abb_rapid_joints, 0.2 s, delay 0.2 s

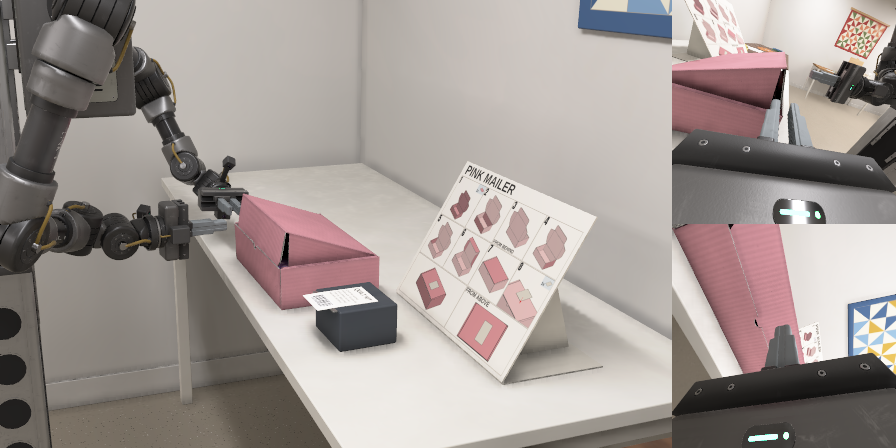R joints -27 3 -57 100 46 19 -99, 302 -12 915, 99 15 -3, 3 0 100, 0. L joints 40 47 -108 79 25 57 -127, 376 184 888, 3 -100 0, -99 -3 9, 13. Torso joints 870. Base. Camera -32 -1623 1412, 33 90 -29, 94 -34 1
T_ROB_R: MoveAbsJ [-27.0,3.1,-57.1,99.7,46.0,18.7,-98.6], vmax, fine, tool0;
T_ROB_R: g_MoveTo 0.0;
T_ROB_L: MoveAbsJ [39.5,47.5,-107.6,78.7,25.0,56.6,-126.7], vmax, fine, tool0;
T_ROB_L: g_MoveTo 12.9;
Set_torso [869.7];
Set_base [0.0,0.0,0.0];

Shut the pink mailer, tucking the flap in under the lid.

T_ROB_R: MoveAbsJ [-27.2,3.8,-56.9,100.2,45.9,18.6,-98.3], vmax, fine, tool0;
T_ROB_R: g_MoveTo 30.0;
T_ROB_L: MoveAbsJ [41.3,48.2,-109.1,80.0,24.0,55.6,-127.6], vmax, fine, tool0;
T_ROB_L: g_MoveTo 0.0;
